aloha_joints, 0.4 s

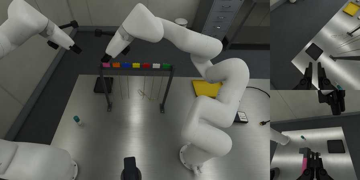R joints -36 68 112 104 -51 65 -3, 463 71 380, -2 66 -75, 98 -15 -15, 2. L joints 12 -8 -11 109 28 62 -66, 566 231 378, 28 -44 -85, -85 -53 0, 13. Camera -85 -9 802, 62 -7 -78, -11 -99 0
[0.217, -0.137, -0.186, 1.910, 0.485, 1.089, -1.152, 0.15, -0.621, 1.184, 1.960, 1.810, -0.895, 1.132, -0.057, 0.02]

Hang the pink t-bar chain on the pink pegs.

[0.217, -0.137, -0.186, 1.910, 0.485, 1.089, -1.151, 0.15, -0.623, 1.187, 1.956, 1.815, -0.898, 1.127, -0.058, 0.19]
